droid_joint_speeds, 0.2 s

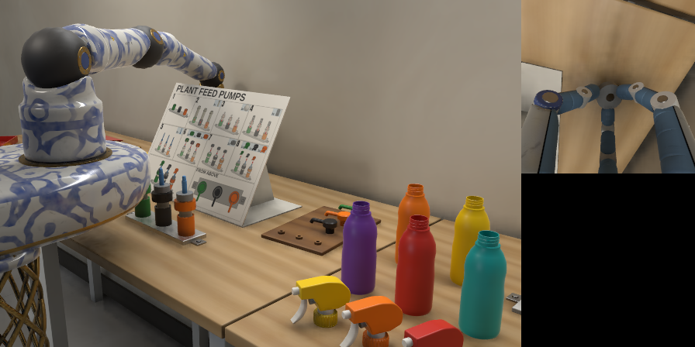R joints -36 84 -32 33 36 68 33, 635 297 27, -1 1 -100, 96 -27 -1, 24, tips 0 -20 145, 17 10 146, -18 10 145. Torso joints 585. Base. Camera -374 -953 435, 67 69 -27, 72 -69 -1

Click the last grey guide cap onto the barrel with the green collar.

[-0.01, -0.01, 0.01, 0.05, 0.00, -0.03, -0.01, 0.94, 0.000, 0.000, 0.000, 0.000, 0.000, 0.000, 0.000, 0.000, 0.000, 0.000, 0.000, 0.000, 0.00]
